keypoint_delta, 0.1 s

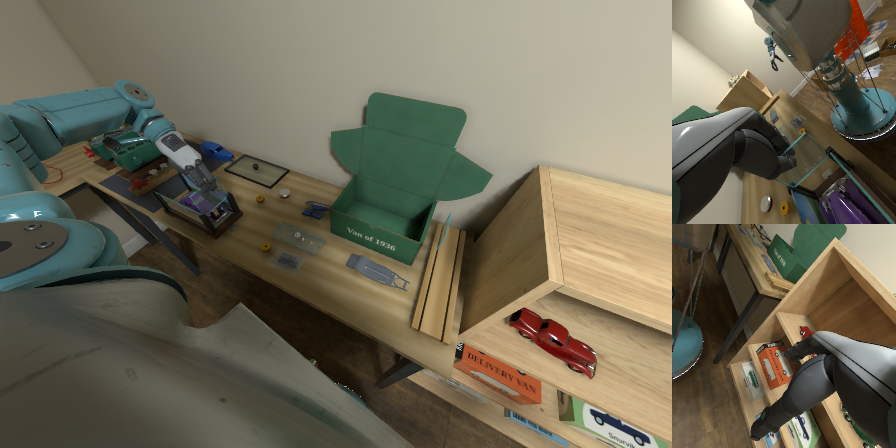R 431 473 -228, 0 100 1, -8 -1 100, 96, tips 15 -12 123, 21 106 124, 4 106 125. L -336 383 440, 15 99 -4, -85 15 51, 0, tips 15 -41 123, 20 -54 125, 5 -54 125. Base. Head 35 50. Camera 1334, 0 77 64, 100 0 0

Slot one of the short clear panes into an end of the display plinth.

R500500500 L502503503498500497498500497t501487495i500508498m500503498 B500500500 E499500
